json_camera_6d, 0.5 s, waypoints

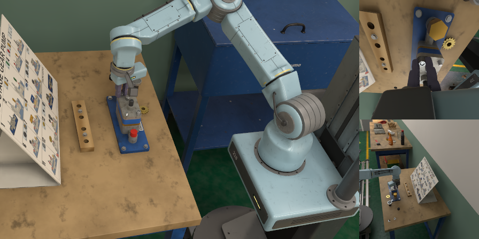R -184 -82 1439, -18 70 69, 79 -32 52, 12. Camera 1071, 17 -70 -69
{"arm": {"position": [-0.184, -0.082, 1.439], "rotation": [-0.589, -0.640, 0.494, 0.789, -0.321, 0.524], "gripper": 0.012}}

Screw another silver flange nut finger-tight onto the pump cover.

{"arm": {"position": [-0.185, -0.083, 1.440], "rotation": [-0.286, -0.712, 0.641, 0.942, -0.085, 0.325], "gripper": 0.000}}
